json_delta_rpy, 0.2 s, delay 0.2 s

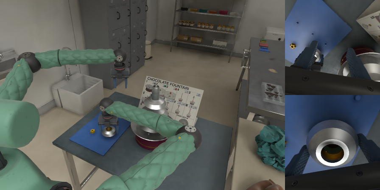R 647 86 39, 0 0 -100, 47 -88 0, 94. L 839 113 270, 0 0 -100, 47 -88 0, 58. Base. Camera -51 -490 885, 76 37 -54, 46 -89 3

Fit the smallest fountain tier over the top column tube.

{"right": {"position": {"x": -0.3, "y": -0.9, "z": 18.3}, "grip": 0.76}, "left": {"position": {"x": -0.7, "y": 0.0, "z": -0.8}, "grip": 0.40}}
